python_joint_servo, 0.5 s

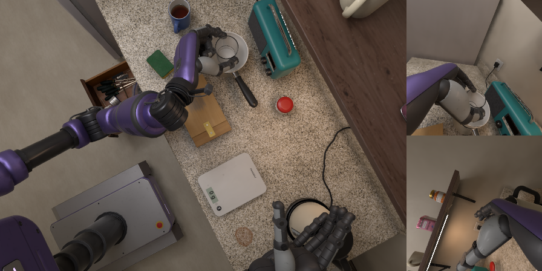R joints 41 14 -24 119 2 -59 130, 899 -117 346, 63 76 17, 77 -59 -23, 168, tips 26 -18 216, 37 182 218, 7 183 219, -22 184 213, -49 181 180. L joints 43 12 -17 106 -26 -97 107, 955 436 142, 82 -5 -57, -6 -100 0, 43, tips 26 -31 217, 27 -125 219, 11 -75 118, -17 -71 106, -37 -71 96. Torso joints 410. Camera 725 160 1074, 2 5 -100, 89 -46 0
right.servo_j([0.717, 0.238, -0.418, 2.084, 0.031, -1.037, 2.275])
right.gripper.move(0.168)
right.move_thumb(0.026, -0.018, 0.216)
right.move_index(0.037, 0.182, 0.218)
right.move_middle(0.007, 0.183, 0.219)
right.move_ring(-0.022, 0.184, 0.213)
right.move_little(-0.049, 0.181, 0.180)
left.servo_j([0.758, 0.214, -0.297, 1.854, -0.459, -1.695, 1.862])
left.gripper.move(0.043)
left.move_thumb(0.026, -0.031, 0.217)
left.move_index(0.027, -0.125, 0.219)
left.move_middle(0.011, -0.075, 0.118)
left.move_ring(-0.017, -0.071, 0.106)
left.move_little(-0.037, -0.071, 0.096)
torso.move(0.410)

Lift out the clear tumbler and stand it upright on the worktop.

left.servo_j([0.851, 0.208, -0.293, 1.856, -0.442, -1.771, 1.804])
left.gripper.move(0.028)
left.move_thumb(0.029, -0.061, 0.212)
left.move_index(0.030, -0.096, 0.212)
left.move_middle(0.012, -0.077, 0.112)
left.move_ring(-0.017, -0.073, 0.099)
left.move_little(-0.038, -0.072, 0.089)
